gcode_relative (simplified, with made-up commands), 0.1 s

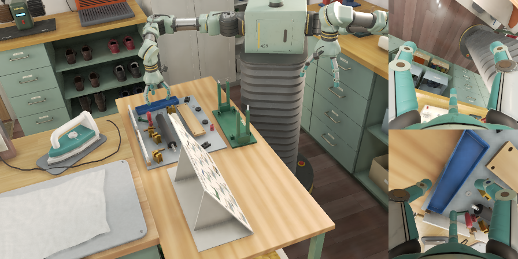R 337 -537 969, 0 0 -100, 81 58 0, 92, tips 0 -54 147, 46 27 146, -46 27 146. L 400 209 1154, 0 0 -100, 0 -100 0, 142, tips 0 82 147, 71 -41 147, -71 -41 147. Base. Camera 1751 65 1875, -77 -23 -59, -23 97 -9

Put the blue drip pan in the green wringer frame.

T1 G91 G1 X0.1 Y0.0 Z-8.2 A0.0 B0.0 C0.0 S92.0
